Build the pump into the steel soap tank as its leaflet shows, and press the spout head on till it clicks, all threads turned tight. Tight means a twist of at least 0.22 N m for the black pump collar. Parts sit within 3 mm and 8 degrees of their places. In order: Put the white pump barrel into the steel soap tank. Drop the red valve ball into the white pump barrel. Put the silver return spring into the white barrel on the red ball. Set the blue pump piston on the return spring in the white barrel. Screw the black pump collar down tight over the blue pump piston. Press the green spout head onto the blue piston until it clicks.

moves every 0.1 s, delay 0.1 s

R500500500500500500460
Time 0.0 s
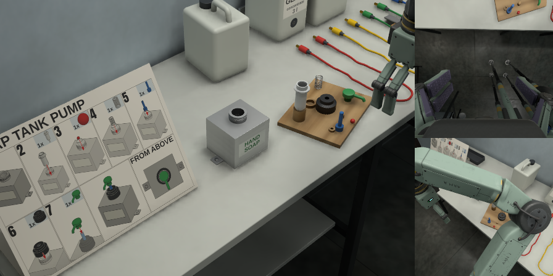C542 R589677477500600500574500567120e614655554

R497503506500500500460
R491507516500500500460
R485513528500500500460
R480517537500500500460e516515523
R477519542500500500460e526509524
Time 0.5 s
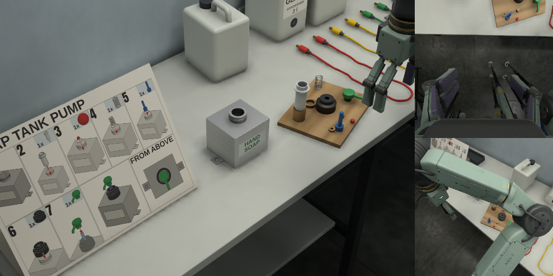C542 R584681485500600500574500567097e615660558

R477519543500500500460e530503521
R477519542500500500460e523508518
R477518542501500501467e521506515
R477519543e519505513
R477519544e514510512
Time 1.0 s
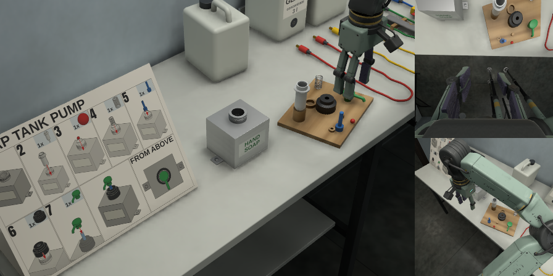C542 R572691508500600500574500567052e628664569

R476520543e509513510
R476520543e512504507
R476519543e510502505
R477519544e504508505
R478520541
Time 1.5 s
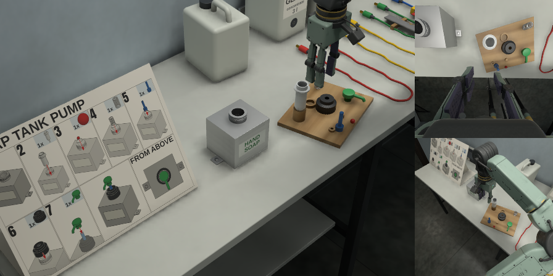C542 R559702532500600500574500567042e634668574

R480519536
R486517524
R493514510
R498509501
R500503499
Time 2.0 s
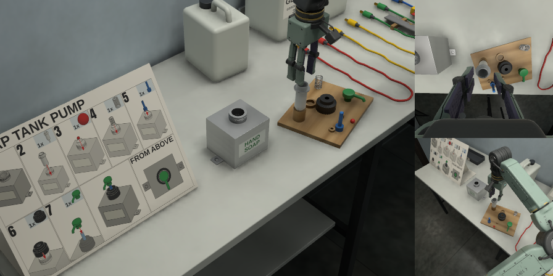C542 R552711545500600500574500567042e633674576

hold
hold
R500508499
R500516498
R500516499e503503502
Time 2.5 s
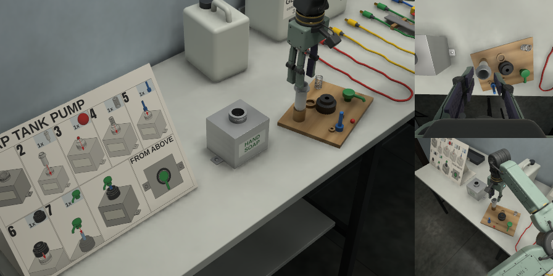C542 R552713545500600500574500567042e634675576

R500512499e502498500
R500506500e502497500
hold
hold
R500500500500500500481
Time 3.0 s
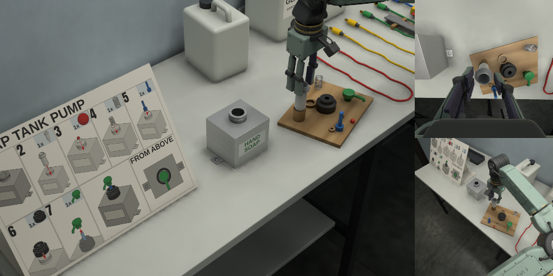C542 R552718545500600500574500567042e635675577

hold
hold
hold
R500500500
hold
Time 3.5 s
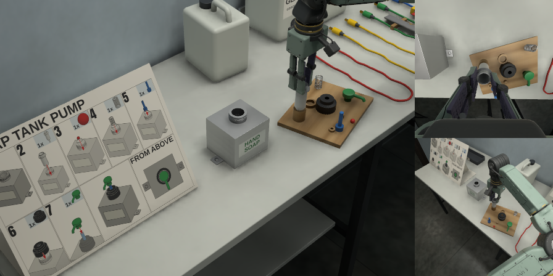C542 R552718545500600500574500567027e635675577

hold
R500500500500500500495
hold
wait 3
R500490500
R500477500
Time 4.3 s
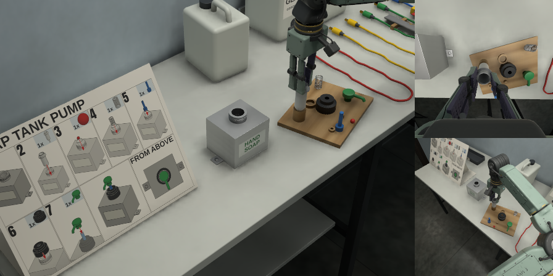C542 R552717545500600500574500567026e634675577

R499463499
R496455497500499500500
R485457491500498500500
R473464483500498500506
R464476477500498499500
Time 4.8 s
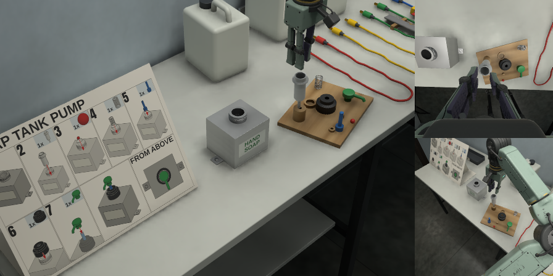C542 R548697542500600500573500568022e630666572

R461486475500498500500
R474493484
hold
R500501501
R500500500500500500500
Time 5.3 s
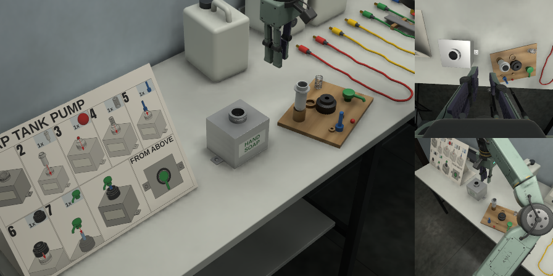C542 R536691534500600500572500570023e615662561

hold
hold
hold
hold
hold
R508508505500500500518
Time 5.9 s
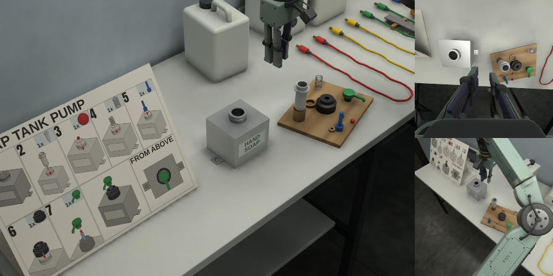C542 R535691534500600500572500570023e615662561

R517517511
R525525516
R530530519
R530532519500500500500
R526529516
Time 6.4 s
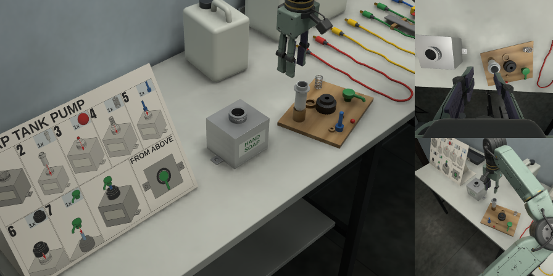C542 R547703541500600500572500570041e626667570

R515522509
R505515503
R500507500
hold
hold
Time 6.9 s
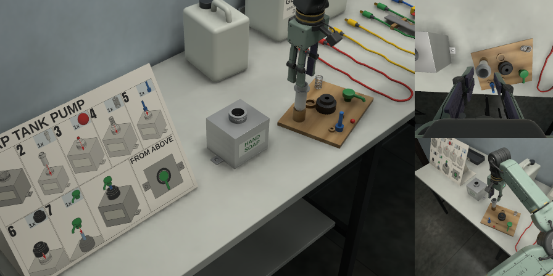C542 R552711545500600500572500570041e634673576

R499508500
R498515500
R499516500
R500511500
R500506500
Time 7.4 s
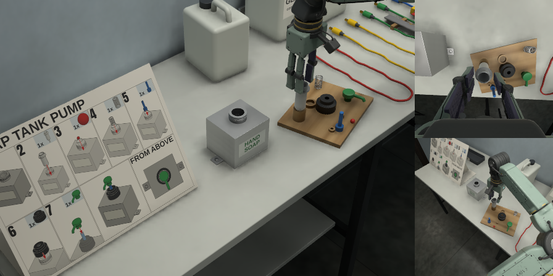C542 R552717545500600500572500570041e634675577

R500502500
hold
R500500500500500500482
hold
R500500500
hold
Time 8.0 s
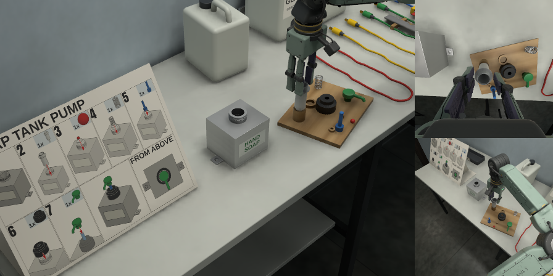C542 R552718545500600500572500570038e634676577

hold
hold
hold
R500500500500500500495
hold
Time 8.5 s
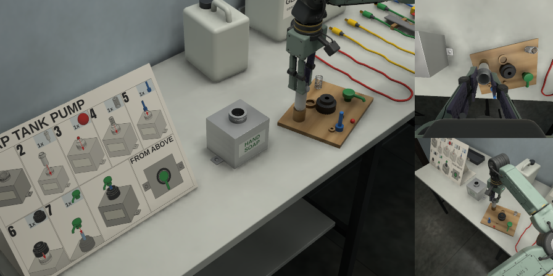C542 R552718545500600500572500570027e634676577

hold
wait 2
R500490500
R500477500
R499463499
R496455497500499500500
